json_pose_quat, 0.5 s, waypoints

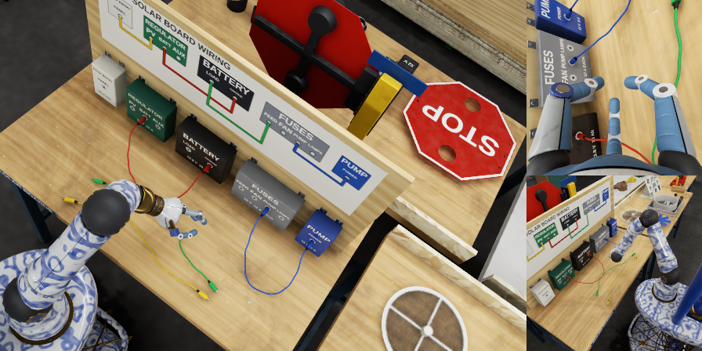R 516 -158 100, 43 -67 -61, -33 51 -80, 34, tips 0 -25 146, 22 13 146, -21 13 146. Base. Camera -23 -411 1523, 49 12 -86, 55 -81 21
{"arm": {"position": [0.516, -0.158, 0.100], "rotation": [0.126, -0.256, 0.859, -0.426], "gripper": 0.034, "thumb": [0.000, -0.025, 0.146], "index": [0.022, 0.013, 0.146], "middle": [-0.021, 0.013, 0.146]}, "base": [0.000, 0.000, 0.000]}

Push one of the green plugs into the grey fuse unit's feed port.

{"arm": {"position": [0.455, -0.220, 0.083], "rotation": [-0.003, 0.004, 0.910, -0.415], "gripper": 0.035}}
